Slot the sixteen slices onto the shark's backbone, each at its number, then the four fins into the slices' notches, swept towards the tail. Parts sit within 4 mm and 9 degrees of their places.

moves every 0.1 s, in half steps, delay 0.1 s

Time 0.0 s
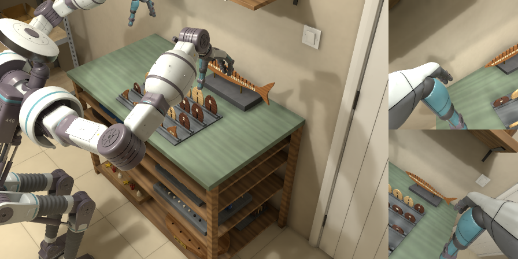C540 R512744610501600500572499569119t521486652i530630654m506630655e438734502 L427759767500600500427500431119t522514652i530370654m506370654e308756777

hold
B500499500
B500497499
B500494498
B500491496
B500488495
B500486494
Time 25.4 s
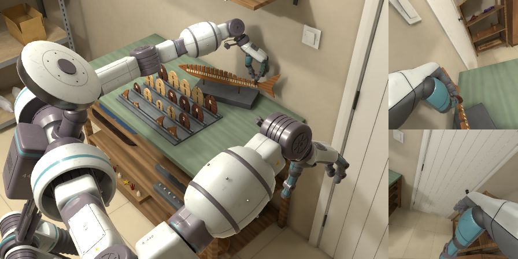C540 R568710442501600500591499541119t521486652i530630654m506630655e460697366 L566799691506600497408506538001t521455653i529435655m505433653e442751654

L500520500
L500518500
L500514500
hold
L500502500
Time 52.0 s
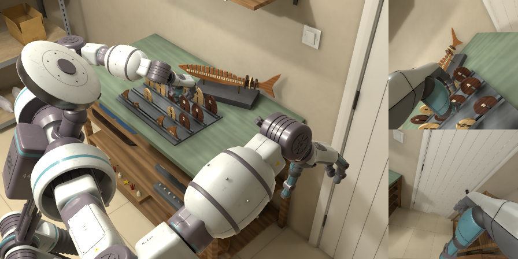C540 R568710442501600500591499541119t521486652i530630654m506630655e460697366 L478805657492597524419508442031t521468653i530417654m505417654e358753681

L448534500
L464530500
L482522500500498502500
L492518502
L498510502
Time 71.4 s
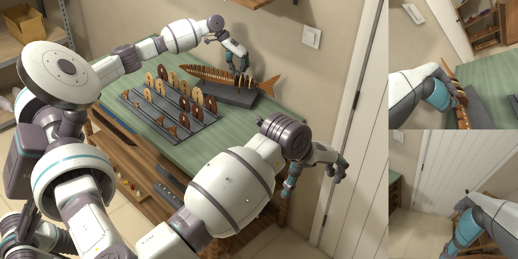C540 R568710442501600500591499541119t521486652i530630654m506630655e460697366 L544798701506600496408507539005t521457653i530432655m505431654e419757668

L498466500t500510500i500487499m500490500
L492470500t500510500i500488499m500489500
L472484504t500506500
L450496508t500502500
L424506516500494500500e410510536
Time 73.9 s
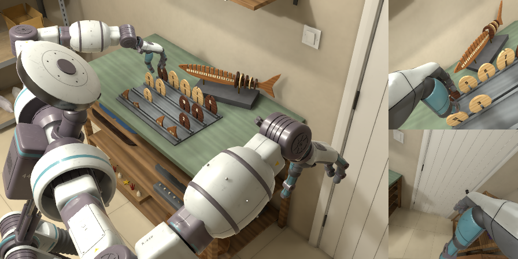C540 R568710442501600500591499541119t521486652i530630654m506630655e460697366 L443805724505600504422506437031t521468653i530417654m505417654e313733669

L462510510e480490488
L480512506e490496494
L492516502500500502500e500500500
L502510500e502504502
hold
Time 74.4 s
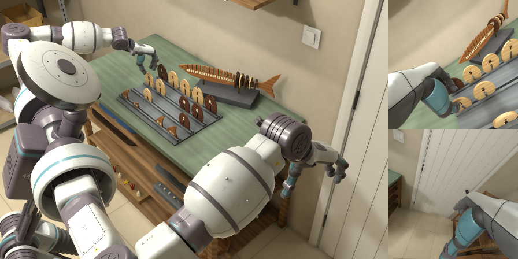C540 R568710442501600500591499541119t521486652i530630654m506630655e460697366 L435809726505600504424506435031t521468653i530417654m505417654e307730666

hold
hold
hold
L500504502t500496500i500503500m500503500
L500512502t500494500i500504500m500504500
L500518502i500504500m500504500
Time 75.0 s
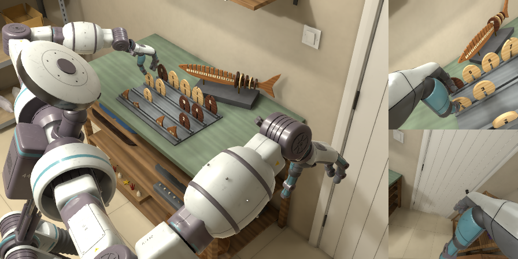C540 R568710442501600500591499541119t521486652i530630654m506630655e460697366 L435810726505600504424506435028t521466653i530418654m505418654e308730667

L500522502t500495500i500504500m500505500
L500520502t500496500i500504500m500504500
L500518500t500496500i500504500m500505500
L500514500t500496500i500504500m500505500
Lt500496500i500504500m500505500
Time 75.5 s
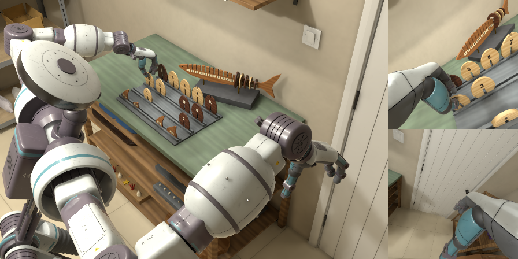C540 R568710442501600500591499541119t521486652i530630654m506630655e460697366 L435815726504600504424506435014t521459653i530424654m505425654e309731667

L500504500t500496500i500504500m500505500
Lt500496500i500505500m500505500
Lt500496500i500505500m500505500
Lt500501500i500505500m501500500
Lt500501500i500505500
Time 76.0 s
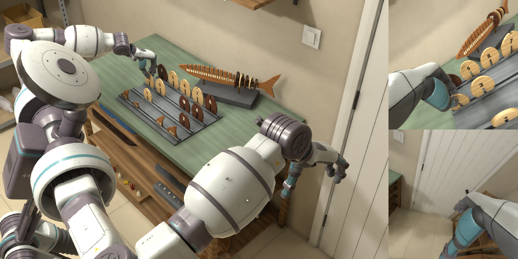C540 R568710442501600500591499541119t521486652i530630654m506630655e460697366 L435815726505600504424506435003t521455654i530431655m505431655e309731667

L500500500t500494498i500502499m500502499
L500498500t501487496i500504497m500505498
L500496500t502481494i500508496m500507498
L500486500i500510496
L500474500
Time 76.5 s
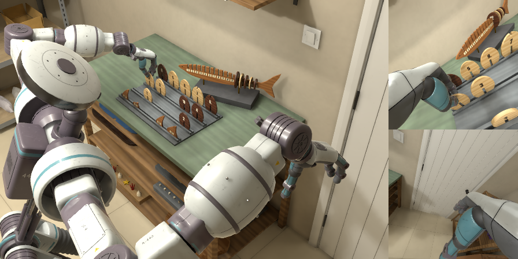C540 R568710442501600500591499541119t521486652i530630654m506630655e460697366 L435815726504600504424506435001t521453653i530432654m506432655e309731667

L500458498m500507497
L502444494
L508426484
L518412472
L538410462500506500500
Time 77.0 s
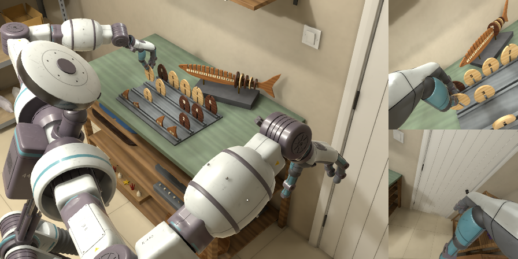C540 R568710442501600500591499541119t521486652i530630654m506630655e460697366 L436801724505600504424506435001t522453653i530432654m505432655e307729666

L560420458500516500500
L582438460500526500500
L594452468498532502500
L600462476498534502500
L602468482500536500500
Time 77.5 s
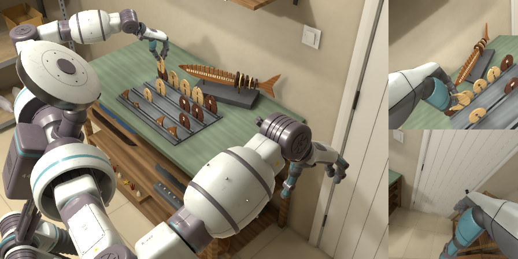C540 R568710442501600500591499541119t521486652i530630654m506630655e460697366 L455783714505600503413506451001t522453653i530432654m505432655e316734671

L598476484500538498500
L594478486500538498500e594538528
L592482488500538500500e600534524
L594484492500538500500e608532520
L594490492500538500500e608530514
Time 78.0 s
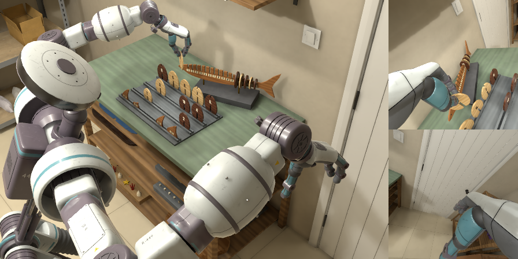C540 R568710442501600500591499541119t521486652i530630654m506630655e460697366 L480776711506600501402506484001t522453653i530432654m505432655e341745679

L594490492500538498500
L594492492500538500500
L598494492500538500500
L606496490502538500500
L610498490502536500500
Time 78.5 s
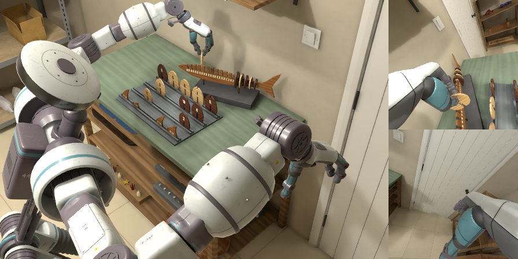C540 R568710442501600500591499541119t521486652i530630654m506630655e460697366 L505774709506600498402506519001t522453653i530432654m505432655e372752681

L610502488502532500500t501484495m501507496e640492472
L606504486502526500500e634482466
L592508486502518500500
L576510486502510500500
L554514490
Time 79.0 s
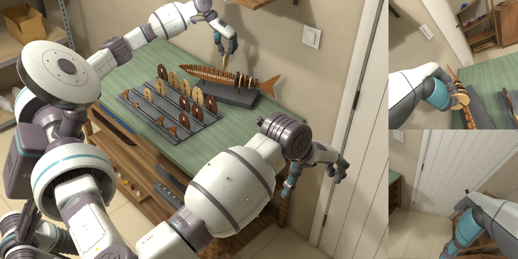C540 R568710442501600500591499541119t521486652i530630654m506630655e460697366 L532776705505600497409506542001t522453653i530432654m506433654e408751674

L536516492
L518518496
L506516500
hold
hold
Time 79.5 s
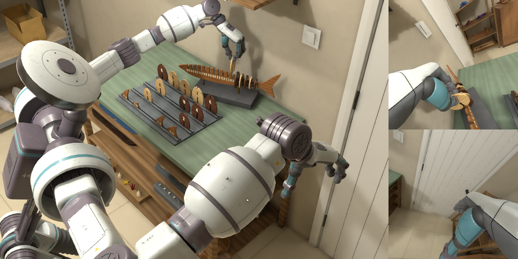C540 R568710442501600500591499541119t521486652i530630654m506630655e460697366 L539780704505600498410506542001t522453653i530432654m506433654e418751669

hold
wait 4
L500502500500502500500
L500502498502504498500
L500502498502506498500
L498504500504506500500
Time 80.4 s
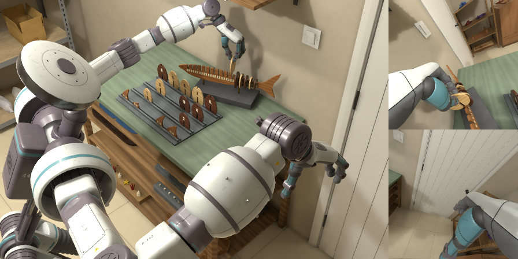C540 R568710442501600500591499541119t521486652i530630654m506630655e460697366 L539780704506600499410506543001t522453653i530432654m506433654e417751670

L498508500504504500500
L500512498502504498500
L500524500
L500532500500500500500
L500534500
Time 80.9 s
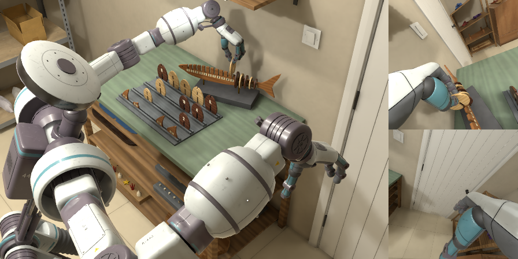C540 R568710442501600500591499541119t521486652i530630654m506630655e460697366 L539783704507600500412506547001t522453653i530432654m506433654e417753670

L500528500
L500524500
L500522500
L500522500e496504502
L500524500
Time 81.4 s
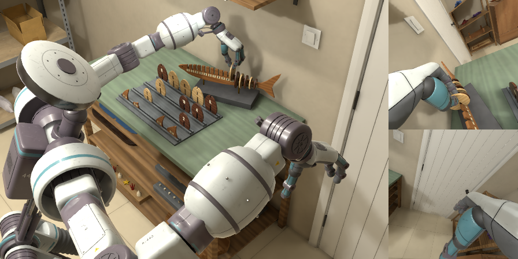C540 R568710442501600500591499541119t521486652i530630654m506630655e460697366 L539790704507600501412506547001t522453653i530432654m506433654e416757669

L500524500
L498524500
L500518500
L500512500
L500508500
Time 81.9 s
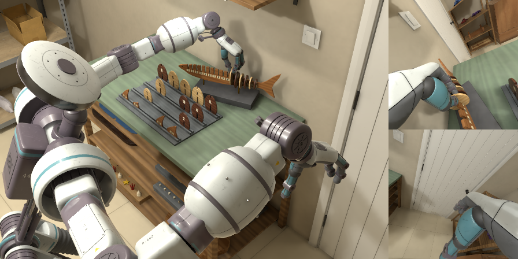C540 R568710442501600500591499541119t521486652i530630654m506630655e460697366 L539796704507600501412506547001t522453653i530432654m506433654e415759670

hold
L500500500
hold
Lt500488496i499507497m501506497
Lt500496499i500502499m500502499
L500502500t500501500i500499500m500499500
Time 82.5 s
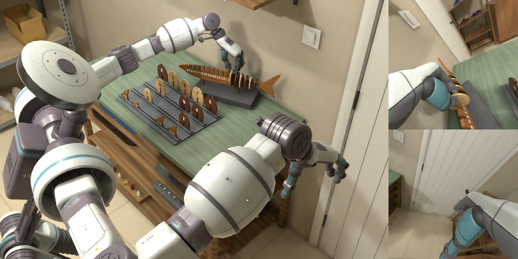C540 R568710442501600500591499541119t521486652i530630654m506630655e460697366 L539797704507600501412506547001t522453653i530431654m506433654e415759669

hold
Lt500501500m500499500
L500498500i500499500m500499500
L500494500t500503500i500497500m500497500
L500484500t500507500i500492500m500492500
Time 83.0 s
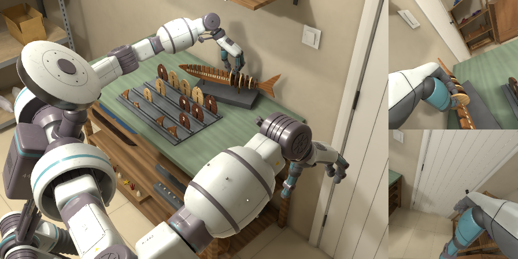C540 R568710442501600500591499541119t521486652i530630654m506630655e460697366 L539797704507600501412506547005t522456653i530430654m506430655e415759669

L500474500t500510500i500490500m500490500
L498468498t500510500i500489500m500489500
L496468496i500493500
L482482486500494500500m500496500
L466498474500488500500
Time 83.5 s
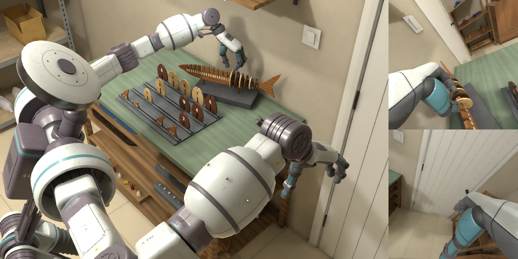C540 R568710442501600500591499541119t521486652i530630654m506630655e460697366 L538790703507600501412506546030t521467653i530417654m506417655e415757670

L450510466500478500500m500499500e402518534
L442508462498470498500e390512534
L440510462498466498500e388508528
L444512462498466498500e400502522
L448514466496464500500
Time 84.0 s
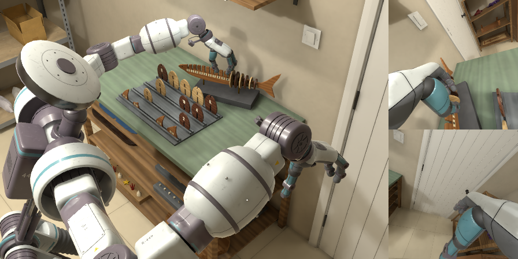C540 R568710442501600500591499541119t521486652i530630654m506630655e460697366 L525793694507600503403506524031t521468653i530416654m506416655e391760677

L450512472496464500500
L450512474498464500500
L452512476498464500500
L452512476498464498500
L454512476498464498500
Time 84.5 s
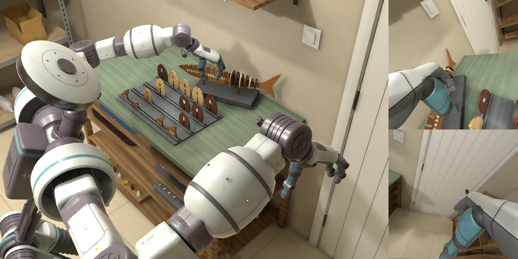C540 R568710442501600500591499541119t521486652i530630654m506630655e460697366 L512796687506600503401506491031t521468653i530416654m506416655e371759680

L452514476498464500500
L452514478498462500500
L448516478498462500500
L446516476498464500500e458484500
L444516476498466500500
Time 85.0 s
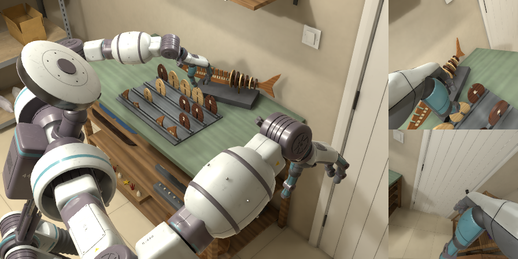C540 R568710442501600500591499541119t521486652i530630654m506630655e460697366 L498799681506600504409507458031t521468653i530416654m506416655e358757680

L444518474498466500500
L444520474498470502500
L448522476500476502500
L458518480500486502500
L470518486500494502500
